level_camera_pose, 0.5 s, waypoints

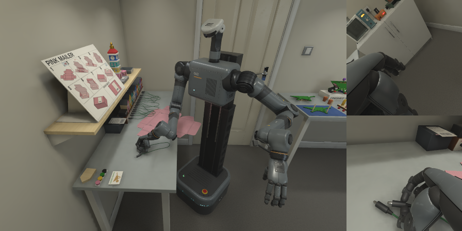R -203 735 797, -27 88 -38, -74 6 67, 0, tips 17 33 107, 25 55 109, 6 44 68, -13 40 60. L 394 624 448, 0 100 0, 28 0 96, 96, tips 17 13 122, 29 -106 123, 6 -107 125, -18 -107 121. Base. Camera 743, 0 51 86, 100 0 0
R449684449473588462426506567000t500500500i500500500m500500500r500500500 L599656362500600500528500596096t500500500i500500500m500500500r500500500 B500500500

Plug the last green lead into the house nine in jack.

R449682449473588462426506566000t501503499i500497499r500500499
